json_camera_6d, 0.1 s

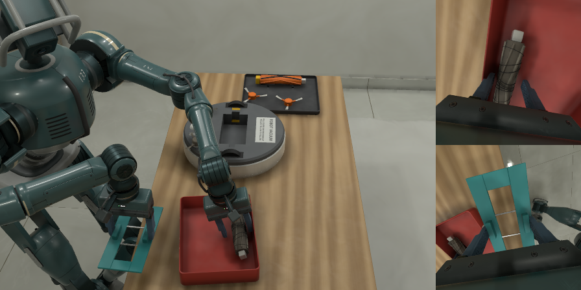R -199 200 1211, 3 79 62, -99 -7 14, 83. L 49 218 1356, 27 75 61, -96 25 12, 57. Base. Camera 1036, -3 -79 -62
{"right": {"position": [-0.199, 0.200, 1.211], "rotation": [-0.153, 0.612, -0.776, -0.988, -0.074, 0.136], "gripper": 0.083}, "left": {"position": [0.049, 0.218, 1.356], "rotation": [0.064, 0.619, -0.783, -0.962, 0.247, 0.117], "gripper": 0.057}, "base": [0.000, 0.000, 0.000]}

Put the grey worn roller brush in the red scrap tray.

{"right": {"position": [-0.199, 0.200, 1.211], "rotation": [-0.153, 0.612, -0.776, -0.988, -0.074, 0.136], "gripper": 0.073}, "left": {"position": [0.049, 0.218, 1.356], "rotation": [0.065, 0.618, -0.783, -0.961, 0.249, 0.117], "gripper": 0.058}, "base": [0.000, 0.000, 0.000]}
